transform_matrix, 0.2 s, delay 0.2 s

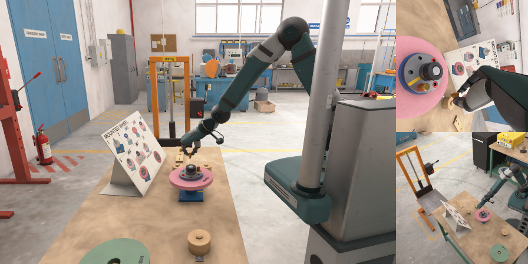R 406 396 156, 45 -7 -89, 16 99 1, 1, tips 15 35 124, 16 57 125, 7 45 63. Base. Camera -561 610 572, 92 -24 -31, -25 -97 0
matrix: -0.877 0.155 0.454 0.406 0.140 0.988 -0.066 0.396 -0.459 0.006 -0.888 0.156; gripper: 0.001; thumb: 0.015 0.035 0.124; index: 0.016 0.057 0.125; middle: 0.007 0.045 0.063
base: 0.000 0.000 0.000

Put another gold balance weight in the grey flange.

matrix: -0.888 0.098 0.449 0.365 0.089 0.995 -0.041 0.399 -0.451 0.003 -0.892 0.142; gripper: 0.000; thumb: 0.017 0.049 0.119; index: 0.018 0.043 0.120
